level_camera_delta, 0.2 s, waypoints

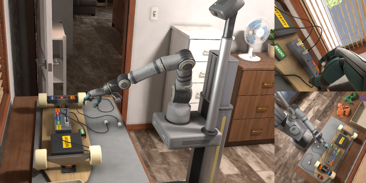R -186 698 1479, -38 90 20, -91 -33 -25, 29, tips 12 11 104, 13 67 105, 5 37 62. Base. Camera 842, 3 38 92, 100 -8 0

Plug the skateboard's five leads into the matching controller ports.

R558529518531506497501t500500500i500500500m500500500 B500500500
